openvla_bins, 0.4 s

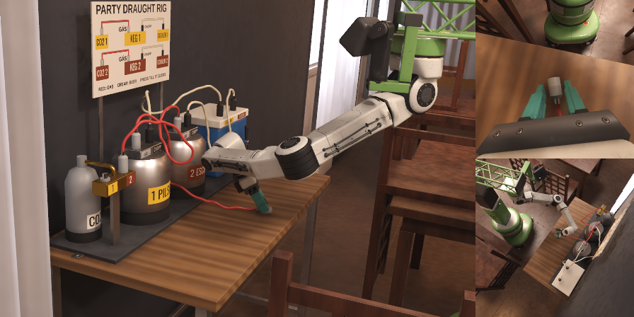R 81 150 1803, 48 83 27, 2 29 -96, 38. Camera 696, 6 -95 -29

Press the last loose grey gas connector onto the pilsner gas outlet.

131 134 130 128 128 128 102
